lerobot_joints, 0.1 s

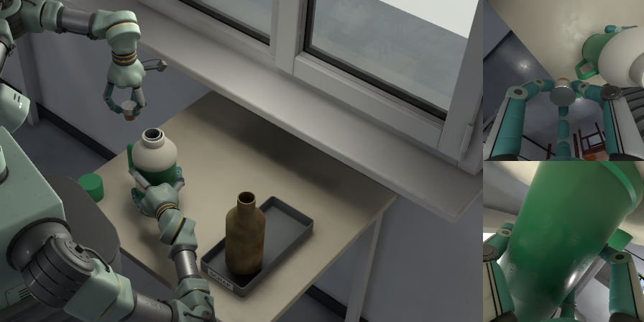R joints 38 18 -69 98 -115 21 55, 445 176 96, 23 96 -18, -97 23 -1, 102, tips 0 -83 143, 30 37 148, -31 34 146. L joints 109 54 -105 105 -113 105 -66, 477 302 235, 0 -1 -100, 14 -99 1, 35, tips 0 24 146, 22 -13 146, -24 -14 146. Torso joints 284. Base. Camera -228 -1083 1509, 44 57 -69, 80 -59 3
{"right_j1.pos": 37.7, "right_j2.pos": 17.9, "right_j3.pos": -69.0, "right_j4.pos": 98.3, "right_j5.pos": -115.5, "right_j6.pos": 20.8, "right_j7.pos": 55.5, "right_grip.pos": 72, "right_thumb_x.pos": 0.0, "right_thumb_y.pos": -83.3, "right_thumb_z.pos": 142.8, "right_index_x.pos": 30.3, "right_index_y.pos": 36.7, "right_index_z.pos": 147.8, "right_middle_x.pos": -31.1, "right_middle_y.pos": 34.2, "right_middle_z.pos": 146.5, "left_j1.pos": 109.0, "left_j2.pos": 53.6, "left_j3.pos": -105.2, "left_j4.pos": 104.7, "left_j5.pos": -112.5, "left_j6.pos": 105.4, "left_j7.pos": -66.0, "left_grip.pos": 25, "left_thumb_x.pos": 0.0, "left_thumb_y.pos": 23.8, "left_thumb_z.pos": 146.1, "left_index_x.pos": 22.0, "left_index_y.pos": -13.1, "left_index_z.pos": 146.4, "left_middle_x.pos": -23.7, "left_middle_y.pos": -13.7, "left_middle_z.pos": 146.1, "t1.pos": 283.9, "forward.pos": 0.0, "left.pos": 0.0, "turn_left.pos": 0.0}

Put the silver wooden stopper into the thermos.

{"right_j1.pos": 37.8, "right_j2.pos": 18.0, "right_j3.pos": -69.7, "right_j4.pos": 97.8, "right_j5.pos": -113.2, "right_j6.pos": 19.9, "right_j7.pos": 54.3, "right_grip.pos": 61, "right_thumb_x.pos": -3.0, "right_thumb_y.pos": -29.2, "right_thumb_z.pos": 147.8, "right_index_x.pos": 29.4, "right_index_y.pos": -7.5, "right_index_z.pos": 141.8, "right_middle_x.pos": -10.2, "right_middle_y.pos": -11.8, "right_middle_z.pos": 130.5, "left_j1.pos": 113.4, "left_j2.pos": 47.1, "left_j3.pos": -102.2, "left_j4.pos": 104.6, "left_j5.pos": -109.4, "left_j6.pos": 110.7, "left_j7.pos": -62.1, "left_grip.pos": 14, "left_thumb_x.pos": 0.0, "left_thumb_y.pos": 9.0, "left_thumb_z.pos": 139.4, "left_index_x.pos": 2.9, "left_index_y.pos": -1.4, "left_index_z.pos": 136.4, "left_middle_x.pos": -4.5, "left_middle_y.pos": -3.2, "left_middle_z.pos": 136.7, "t1.pos": 283.7, "forward.pos": -0.2, "left.pos": -0.1, "turn_left.pos": 0.0}
